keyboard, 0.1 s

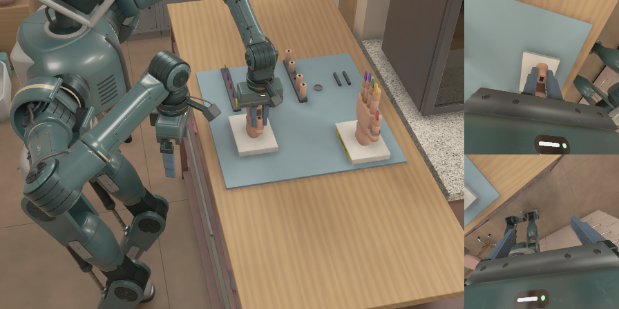R -117 997 1013, 0 100 0, -15 0 -99, 110. L 67 1209 1341, 0 100 0, -98 0 -20, 18. Base. Camera 2215, 0 70 71, 100 0 0

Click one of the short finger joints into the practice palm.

L> r2 x17
